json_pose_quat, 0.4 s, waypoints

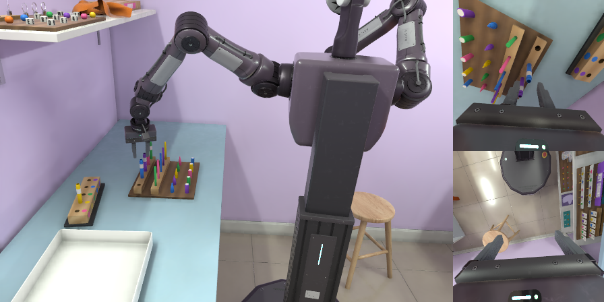R 375 -4 243, 0 0 -100, 0 100 0, 110. L 82 683 141, 22 12 -97, -46 89 0, 36. Base. Camera -1087 207 730, 90 11 -42, 14 -99 5
{"right": {"position": [0.375, -0.004, 0.243], "rotation": [0.001, 0.000, -1.000, 0.001], "gripper": 0.110}, "left": {"position": [0.082, 0.683, 0.141], "rotation": [0.120, -0.233, 0.964, 0.031], "gripper": 0.036}, "base": [0.000, 0.000, 0.000]}

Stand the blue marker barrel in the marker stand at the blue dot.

{"left": {"position": [0.081, 0.683, 0.131], "rotation": [0.120, -0.234, 0.964, 0.031]}}
